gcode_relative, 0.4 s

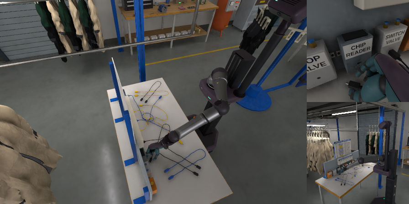R 738 325 31, 40 47 -79, 76 -65 0, 17, tips 15 24 124, 15 69 125, 6 44 74, -10 40 66, -21 39 59. Base. Camera 863 679 1087, -23 -61 -76, -94 34 1

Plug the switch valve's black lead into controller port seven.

G91 G1 X-0.5 Y-0.4 Z-9.1 A0.0 B0.0 C0.0 S17.1
